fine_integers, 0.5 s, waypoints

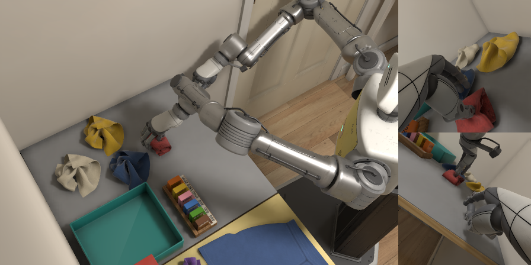R 661 -157 15, 21 28 -94, 56 75 34, 0, tips 27 86 101, 32 119 131, 5 44 71, -10 41 63. L 760 112 51, 20 21 -96, -66 -69 -29, 36, tips 14 -24 135, 25 -76 135, 7 -76 135, -11 -77 131. Base. Camera 452 919 1504, 9 -52 -85, -96 -26 6
66074,-15719,1519,9443,28372,5027,0,2731,8566,10146,3152,11872,13112,542,4360,7050,-1042,4094,6321,76037,11160,5080,-26617,10702,-1534,3584,1421,-2429,13458,2517,-7629,13539,694,-7637,13509,-1115,-7715,13135,0,0,0

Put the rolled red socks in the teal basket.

66074,-15712,1520,9443,28372,5029,0,2761,8579,10198,3155,11867,13114,578,4344,7004,-1042,4096,6313,75918,11113,6539,-27862,11202,-787,3835,1413,-2395,13377,2517,-7729,13539,694,-7737,13509,-1115,-7815,13135,2,5,4
